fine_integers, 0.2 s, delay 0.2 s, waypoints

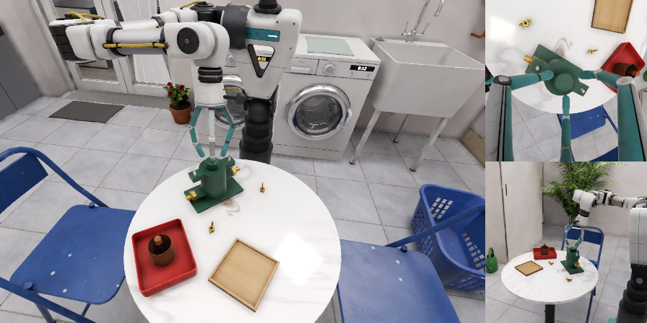R 427 -50 161, 24 7 -97, 77 -62 14, 53, tips 0 -33 199, 28 16 199, -29 16 199. Camera 911 156 594, -73 -18 -65, -27 96 4
42729,-4968,16077,27720,13437,3840,5280,0,-3308,19918,2774,1634,19906,-2874,1646,19933

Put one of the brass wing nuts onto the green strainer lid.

39929,1871,18101,29431,10354,2698,5343,0,-3332,19956,2775,1634,19900,-2897,1671,19933
